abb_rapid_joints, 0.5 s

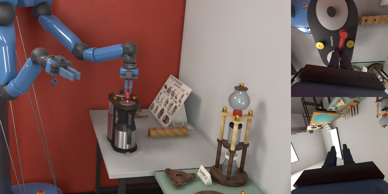R joints 30 -1 138 0 -59 0, 508 -464 468, 85 -49 -21, 50 87 0, 23. L joints -22 51 56 -1 -107 -60, 656 -17 307, 1 1 -100, 99 14 1, 11. Torso joints 767. Base. Camera 937 -1744 781, -10 96 -28, 99 13 7
T_ROB_R: MoveAbsJ [30.2,-0.7,137.6,0.3,-58.8,-0.3], vmax, fine, tool0;
T_ROB_R: g_MoveTo 23.1;
T_ROB_L: MoveAbsJ [-22.2,51.3,55.7,-0.8,-106.9,-59.9], vmax, fine, tool0;
T_ROB_L: g_MoveTo 11.2;
Set_torso [767.5];
Set_base [0.0,0.0,0.0];

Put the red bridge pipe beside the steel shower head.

T_ROB_R: MoveAbsJ [30.2,-0.7,137.6,0.4,-58.8,-0.3], vmax, fine, tool0;
T_ROB_L: MoveAbsJ [-22.5,51.6,54.7,-0.8,-106.3,-59.9], vmax, fine, tool0;
T_ROB_L: g_MoveTo 0.0;
Set_base [0.1,0.1,0.0];
